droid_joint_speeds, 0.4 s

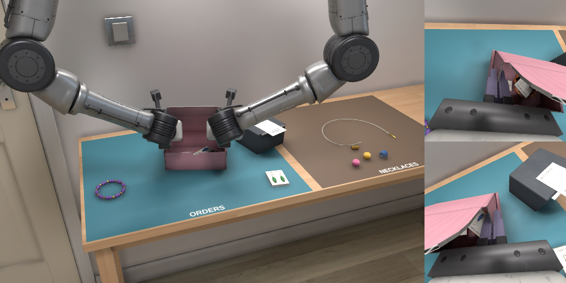R joints -9 17 -83 81 -66 -76 113, 145 -51 107, 83 -6 -56, -7 -100 -1, 1. L joints -21 24 -63 87 -78 -55 110, 153 112 107, 83 -4 -56, -4 -100 2, 1. Torso joints 764. Base. Camera -804 52 650, 85 -6 -52, -8 -100 -1

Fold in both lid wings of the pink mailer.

[0.00, -0.16, -0.08, -0.48, -0.42, -0.14, 0.43, 0.83, 0.08, -0.13, -0.13, -0.47, -0.58, -0.23, 0.59, 1.00, 0.000, 0.000, 0.000, 0.000]
